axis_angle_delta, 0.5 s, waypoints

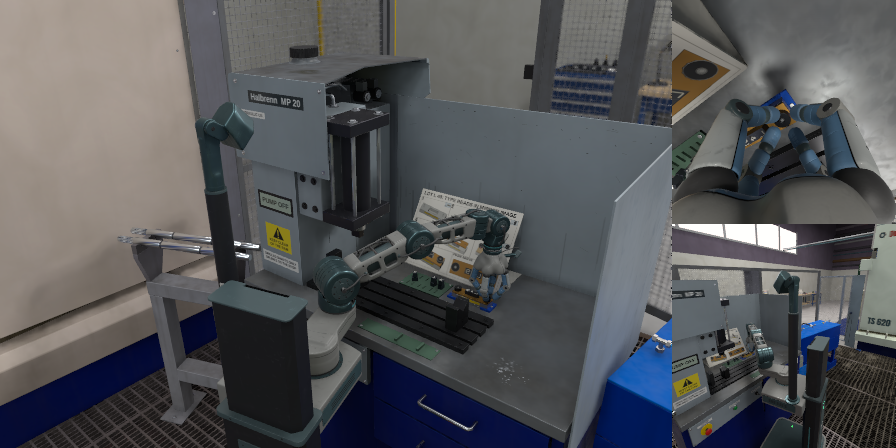R 633 -344 47, 0 1 -100, -100 4 0, 24, tips 0 -21 156, 24 0 158, 0 22 157, -19 0 156. Base. Camera -966 -646 1034, 80 44 -42, 46 -89 -4

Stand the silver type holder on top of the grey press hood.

position: 0.1 0.3 2.2; rotation: 0.00 0.00 1.00 43.5; gripper: 2.8; thumb: 0.0 -0.2 0.0; index: 0.0 0.0 0.0; middle: 0.0 0.1 0.1; ring: -0.3 0.0 0.0
